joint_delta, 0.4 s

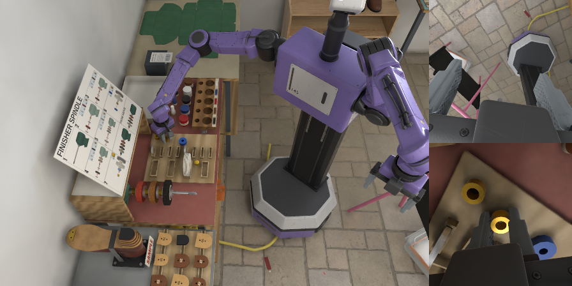R joints 71 68 86 81 63 80 -95, 505 -463 19, 0 0 -100, -100 8 0, 23. L joints 162 -16 -48 88 60 -112 -8, 424 412 492, 0 0 -100, 0 -100 0, 94. Torso joints 794. Camera 1018 396 1347, -40 -42 -82, -69 73 -4

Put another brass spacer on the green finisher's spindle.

R569579500699343523682487 L499501500499500500500500
